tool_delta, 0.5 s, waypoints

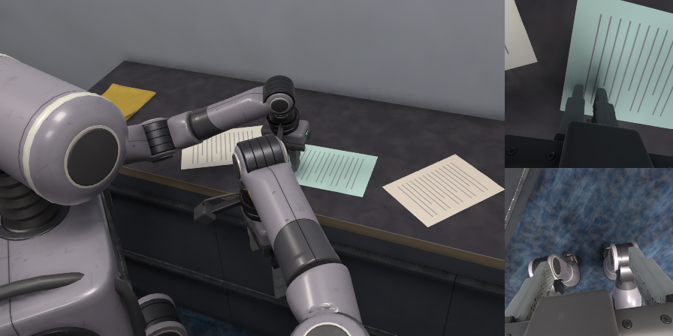R -30 672 586, 0 100 0, 35 0 -94, 94. L 17 808 1005, 7 98 16, 93 -1 -36, 15. Camera 1372, -6 63 78, 100 9 0

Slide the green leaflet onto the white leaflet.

R500500500 L509514486495500537575
